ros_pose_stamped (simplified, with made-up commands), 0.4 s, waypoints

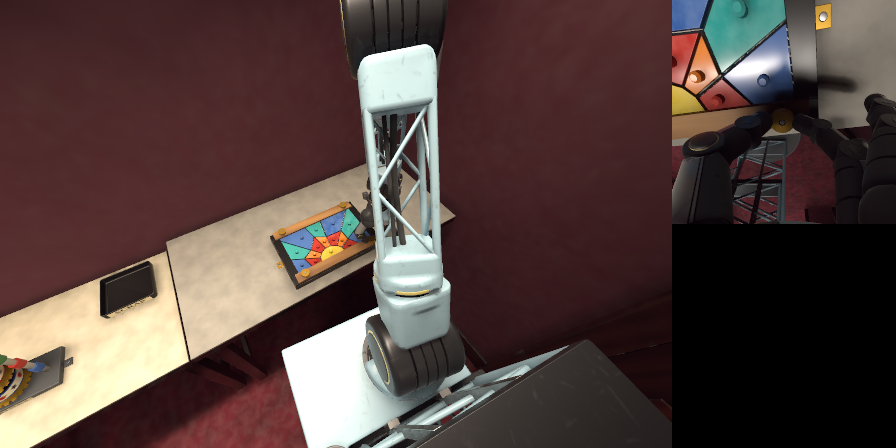R 465 -176 916, 0 2 -100, -8 -100 -2, 21, tips 0 -26 175, 30 98 175, 0 19 177, -30 98 175. Base. Head -24 52. Camera 9 173 1705, 57 -25 -79, -40 -92 0
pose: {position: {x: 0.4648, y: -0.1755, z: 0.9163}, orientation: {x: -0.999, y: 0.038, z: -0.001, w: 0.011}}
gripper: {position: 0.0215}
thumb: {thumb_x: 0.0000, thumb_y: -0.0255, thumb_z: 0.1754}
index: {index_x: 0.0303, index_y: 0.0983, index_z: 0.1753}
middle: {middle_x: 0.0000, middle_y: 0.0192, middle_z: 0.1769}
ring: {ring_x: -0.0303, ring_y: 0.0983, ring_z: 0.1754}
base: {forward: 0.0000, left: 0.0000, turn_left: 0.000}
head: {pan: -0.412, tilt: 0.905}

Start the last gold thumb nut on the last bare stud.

pose: {position: {x: 0.4646, y: -0.1734, z: 0.9156}, orientation: {x: -0.885, y: 0.466, z: -0.006, w: 0.009}}
gripper: {position: 0.0071}
thumb: {thumb_x: 0.0000, thumb_y: -0.0061, thumb_z: 0.1686}
index: {index_x: 0.0303, index_y: 0.0982, index_z: 0.1754}
middle: {middle_x: 0.0000, middle_y: -0.0077, middle_z: 0.1651}
ring: {ring_x: -0.0303, ring_y: 0.0982, ring_z: 0.1755}
base: {forward: 0.0000, left: 0.0000, turn_left: -0.001}
